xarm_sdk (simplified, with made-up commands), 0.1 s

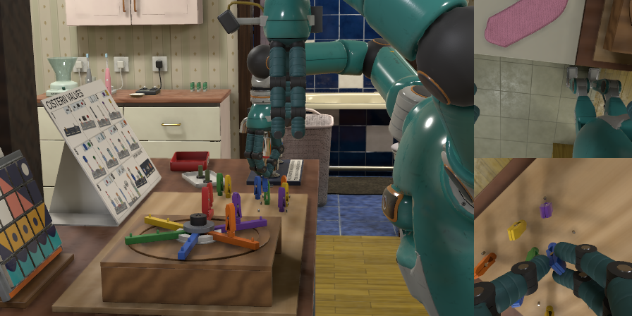R 386 -395 101, -1 0 -100, 66 75 0, 1, tips 0 -11 145, 12 9 147, -12 7 146. L 344 296 324, 0 0 -100, 0 -100 0, 126, tips 0 75 145, 12 -74 147, -12 -74 147. Base. Camera 353 1223 466, 6 -98 -20, -100 -6 -2
right.set_servo_cartesian([386.0, -394.6, 101.2, -179.8, -0.4, 139.0])
right.set_gripper_position(9)
right.move_thumb(0.0, -10.5, 145.2)
right.move_index(11.5, 9.2, 147.5)
right.move_middle(-11.5, 6.7, 146.2)
left.set_servo_cartesian([344.5, 296.1, 324.3, 179.9, -0.1, 0.1])
left.set_gripper_position(850)
left.move_thumb(0.0, 75.1, 145.4)
left.move_index(11.5, -74.1, 146.5)
left.move_middle(-11.5, -74.1, 146.5)
base.move(0.0, 0.0, 0.0)

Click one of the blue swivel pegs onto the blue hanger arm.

right.set_servo_cartesian([387.5, -388.0, 105.6, -179.7, -0.4, 139.0])
right.set_gripper_position(0)
right.move_thumb(0.0, 2.2, 139.5)
right.move_index(11.5, -4.5, 141.7)
right.move_middle(-11.5, -1.0, 142.9)
